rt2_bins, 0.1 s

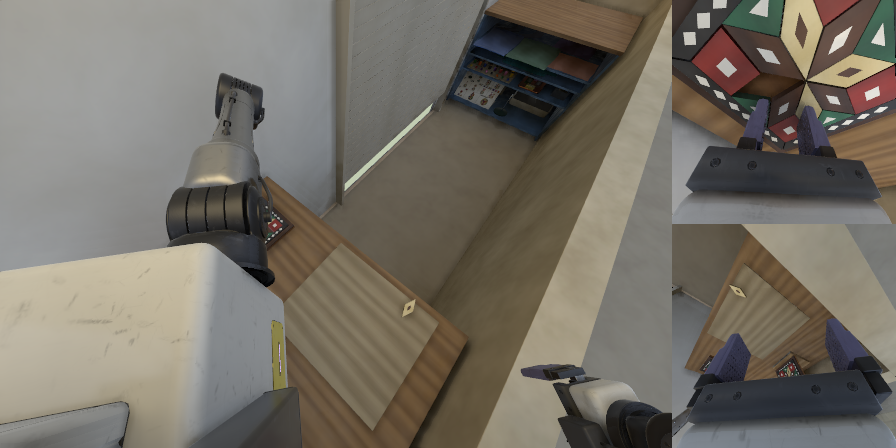R 480 -80 1244, 0 0 -100, 0 -100 0, 94. L -125 559 867, 0 0 -100, -13 -99 0, 38. Base. Camera 170 63 1668, 8 46 -88, 99 -16 0

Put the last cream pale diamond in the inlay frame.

0 128 128 128 128 128 128 0 134 123 131 128 128 130 136 128 128 128
